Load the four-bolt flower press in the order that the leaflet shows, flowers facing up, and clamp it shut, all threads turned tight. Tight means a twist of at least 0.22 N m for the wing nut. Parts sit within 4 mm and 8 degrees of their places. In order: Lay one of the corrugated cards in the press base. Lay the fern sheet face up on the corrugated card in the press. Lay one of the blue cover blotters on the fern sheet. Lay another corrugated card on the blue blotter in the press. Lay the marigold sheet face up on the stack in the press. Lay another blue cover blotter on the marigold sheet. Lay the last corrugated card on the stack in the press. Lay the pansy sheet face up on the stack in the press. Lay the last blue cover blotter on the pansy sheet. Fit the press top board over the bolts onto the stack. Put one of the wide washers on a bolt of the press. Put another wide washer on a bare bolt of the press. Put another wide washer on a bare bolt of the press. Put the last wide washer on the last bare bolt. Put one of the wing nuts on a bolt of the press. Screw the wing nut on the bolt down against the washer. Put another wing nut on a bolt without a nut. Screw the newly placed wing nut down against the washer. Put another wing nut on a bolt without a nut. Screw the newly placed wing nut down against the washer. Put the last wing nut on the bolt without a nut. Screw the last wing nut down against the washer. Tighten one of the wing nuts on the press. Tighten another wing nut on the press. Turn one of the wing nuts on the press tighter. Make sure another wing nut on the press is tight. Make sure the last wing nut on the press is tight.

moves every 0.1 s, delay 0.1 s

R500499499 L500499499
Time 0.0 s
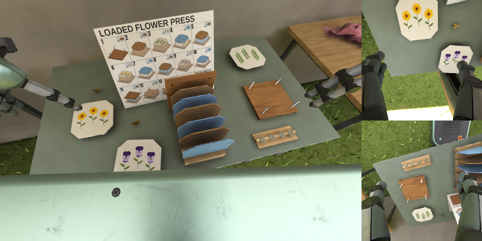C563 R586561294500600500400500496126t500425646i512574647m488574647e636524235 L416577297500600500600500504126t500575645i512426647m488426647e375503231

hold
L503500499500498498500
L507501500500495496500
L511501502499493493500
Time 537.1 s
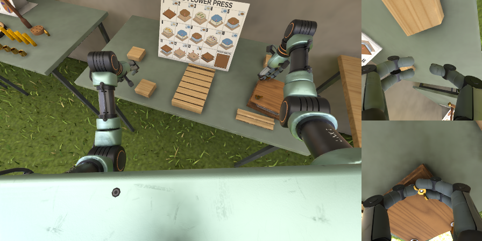C563 R605640379500600500591500541003t500486629i512499627m488514631e588593301 L437633377499582558420534450024t500522629i512480631m488480630e441621272

R500491496500497500500t500496500i500505500m500503500
R500481497500493500500t500493500i500513501m500505499
R499475498500492500500t500496500i500516503m500505499
R499476498500492500500t500499500i500513503m500502499
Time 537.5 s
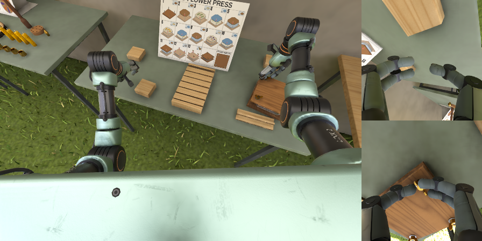C563 R605637378500600500589500545013t500481629i512505627m488518631e588593301 L437633377498582558420534450024t500522629i512480631m488480630e440621272

R499485499500495500500m500499500
Ri500504502
Ri500502501
hold
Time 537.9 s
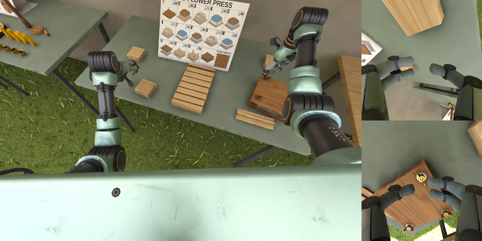C563 R605631378500600500586500551021t500480629i512517630m488519631e589591302 L437633377499582558420534450024t500522629i512480631m488480630e441621272

R499500498500497500500t500500501
R499504498500483500500
R499508499500468500500
R499510499500465500500
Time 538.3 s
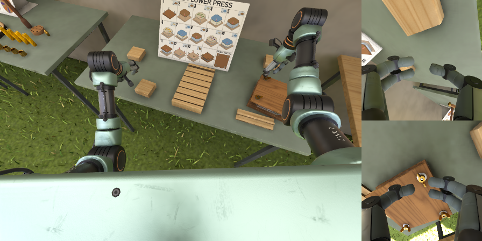C563 R605632378500600500580500561021t500480630i512518630m488519631e589592302 L437633377498582558420534450024t500522629i512480631m488480630e440621272

R500511499501470500500
R500513499501482500500
R500512498500494500500
R499507499
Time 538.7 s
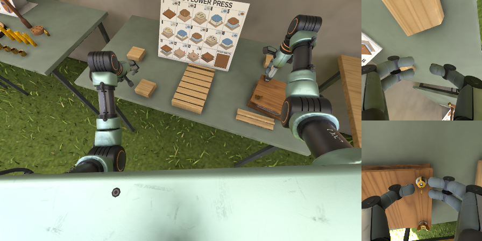C563 R605637378500600500548500588021t500480630i512518630m488519631e589593301 L437633377499582558420534450024t500522629i512480631m488480630e440621272

hold
hold
hold
Rt500505500i500495500m500495500
R500499498500501500500
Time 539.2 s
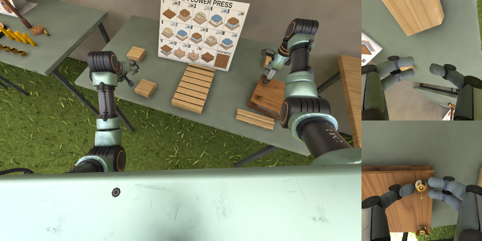C563 R605639378500600500547500588021t500480630i512518630m488519631e588594301 L437633377498582558420534450024t500522629i512480631m488480630e440621272

Rt500505500m500495500
R499499499500502500500t500504500i500495500m500495500
Rt500498500i500495500m500495500
R499498499500501500500i500495500m500495500
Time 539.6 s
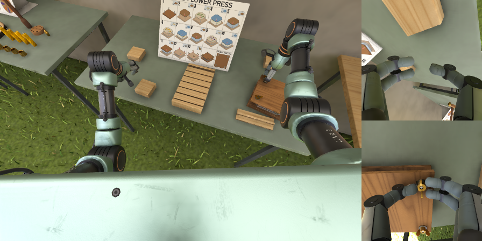C563 R605639378500600500549500587011t500485630i512513630m488513631e588594301 L437633377498582558420534450024t500522629i512480631m488480630e440621272

R500499499500501500500i500495500m500495500
R500499499500504500500i500495500m500495500
R499500499500517500500t500501500i500498500m500499500
R499502498500531500500t500506498i500498499m500497498
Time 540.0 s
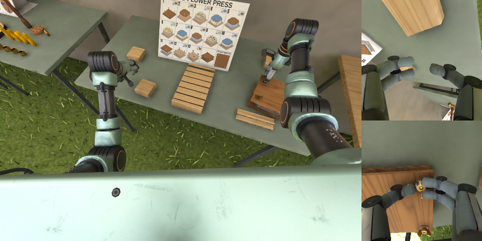C563 R605639378500600500552500586008t500483630i512507631m488508631e588593301 L437633377498582558420534450024t500522629i512480631m488480630e440621272

R499502498500538500500t500511494i500495496m500493495
R499501498500537500500t500515490i500491493m500488492
R499501497500523500500t500515491i500491494m500485491
R500501497500508500500i500493496m500481489
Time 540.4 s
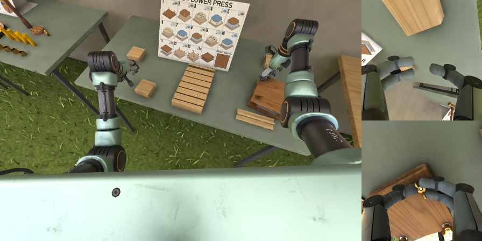C563 R605640378500600500583500556005t500486629i512504628m488511631e588593301 L437633377498582558420534450024t500522629i512480631m488480630e441621272

hold
hold
R500502497500510499500t500515491
R500502497500516499500
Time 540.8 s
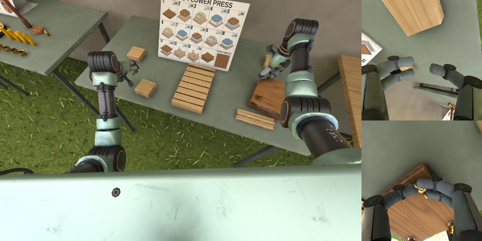C563 R605639378500600500589500545003t500486629i512501627m488513632e588593301 L437633377499582558420534450024t500522629i512480631m488480630e441621272

R499502498500513500500
hold
hold
R500501499t500511493i500496497m500485492
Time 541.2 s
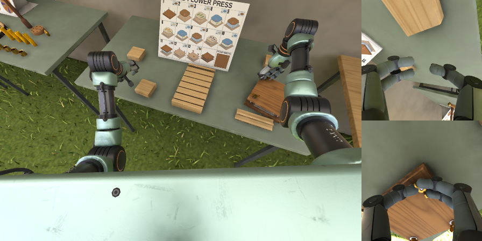C563 R605639378500600499595500533004t500486629i512501627m488513632e588593302 L437633377499582558420534450024t500522629i512480631m488480630e441621273

Rt500504498i500499499m500494498
R499500498t500499500i500501500m500500501
R499498498t500498500i500502500m500502500
R500491498501498500500t500496500i500504501m500503500
R500483497501494500500t500495499i500505500m500504499
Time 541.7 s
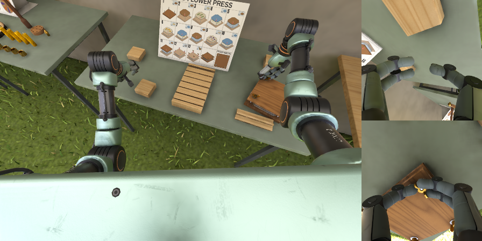C563 R605639378500600500595500532007t500484629i512501627m488516633e588593301 L437633377498582558420534450024t500522629i512480631m488480630e440621272

R499478496500492500500t500494500i500514502m500505498
R499479497500492500500t500498500i500514502m500502498
R499487499i500511503
Ri500506502
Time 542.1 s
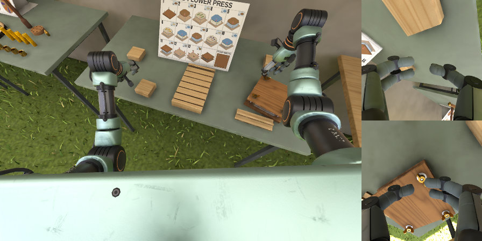C563 R605631378500600500591500542020t500479629i512514629m488519631e589592302 L437633377498582558420534450024t500522629i512480631m488480630e441621272

R499499499m500499500
hold
R501496500500496500500
R510483505500480500500
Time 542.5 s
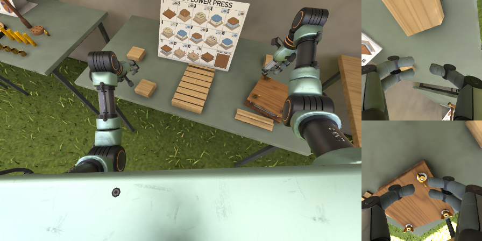C563 R605631377500600500591500542021t500480629i512518630m488519631e589592302 L437633377498582558420534450024t500522629i512480631m488480630e440621272

R520469511500463500500
R524463513500456500500
R523464513500457500500
R513477507501472499500
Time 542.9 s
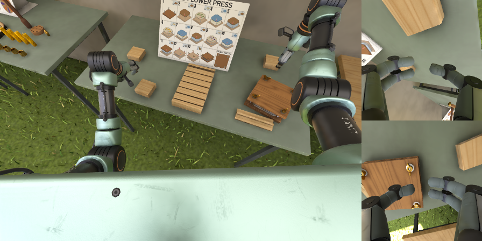C563 R614619383500600500556501583021t500480629i512518630m488518631e591581307 L437633377498582558420534450024t500522629i512480631m488480630e440621272

R503491501501489499500
hold
hold
R507508486500482500500
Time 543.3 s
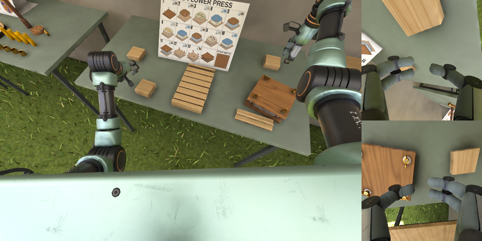C563 R616615384500600500541500591021t500480629i512518630m488518631e591574310 L437633377498582558420534450024t500522629i512480631m488480630e440621272

R515517473500463500500
R520520467500456500500
R519519468500456500500
R518520468499455500500
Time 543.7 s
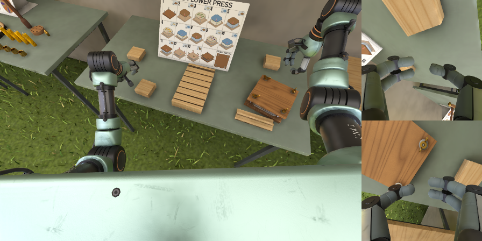C563 R622622374500600501491499600021t500480629i512518630m488518631e597584302 L437633377499582558420534450024t500522629i512480631m488480630e440621272

R518520469499455500500
R518520468500454500500
R516518470500458500500
R510510481500474500500
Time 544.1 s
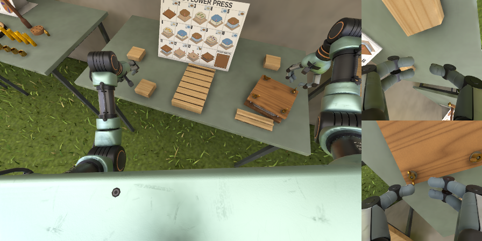C563 R630630362501600500437500577021t500480629i512518630m488518631e608592288 L437633377499582558420534450024t500522629i512480631m488480630e440621272

hold
hold
R498499500500500500500
hold
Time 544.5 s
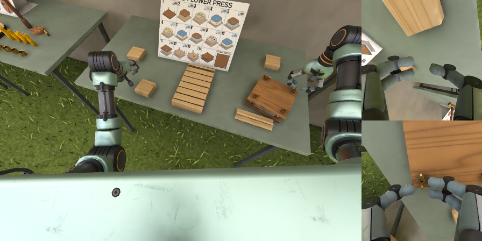C563 R632633358500600500421500561021t500480629i512518630m488518631e611594283 L437633377498582558420534450024t500522629i512480631m488480630e440621272

R500499498
R500504499500499500500
R499511499499498500500
R498514499
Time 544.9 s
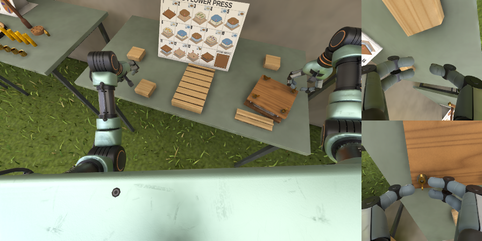C563 R632635358500600500420500560021t500480629i512518630m488518631e611594283 L437633377498582558420534450024t500522629i512480631m488480630e440621273

R498512499
R499506499
R499501498
hold
